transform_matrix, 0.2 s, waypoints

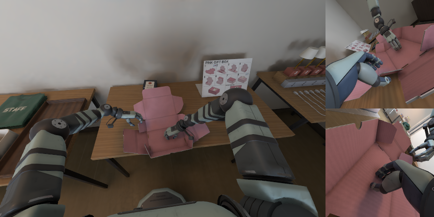R 465 -102 815, 0 1 -100, 2 100 1, 24, tips 13 21 104, 18 57 105, 3 58 105, -10 58 102. L 551 109 896, -15 -35 -93, -17 93 -32, 41, tips 12 -13 104, 17 -66 106, 3 -66 106, -10 -66 102. Base. Camera 130 -7 1517, 64 -7 -76, -11 -99 0
right matrix: -1.000 0.022 0.003 0.465 0.022 1.000 0.006 -0.102 -0.003 0.006 -1.000 0.815; gripper: 0.024; thumb: 0.013 0.021 0.104; index: 0.018 0.057 0.105; middle: 0.003 0.058 0.105; ring: -0.010 0.058 0.102
left matrix: -0.974 -0.172 -0.146 0.551 -0.112 0.931 -0.346 0.109 0.195 -0.321 -0.927 0.896; gripper: 0.041; thumb: 0.012 -0.013 0.104; index: 0.017 -0.066 0.106; middle: 0.003 -0.066 0.106; ring: -0.010 -0.066 0.102
base: 0.000 0.000 0.000

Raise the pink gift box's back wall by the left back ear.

right matrix: -1.000 0.024 -0.005 0.464 0.024 1.000 0.012 -0.104 0.005 0.011 -1.000 0.808; gripper: 0.025; thumb: 0.012 0.021 0.105; ring: -0.010 0.059 0.102
left matrix: -0.973 -0.181 -0.142 0.548 -0.118 0.924 -0.365 0.094 0.197 -0.338 -0.920 0.860; gripper: 0.024; thumb: 0.013 -0.026 0.102; index: 0.017 -0.057 0.104; middle: 0.003 -0.060 0.104; ring: -0.010 -0.063 0.102
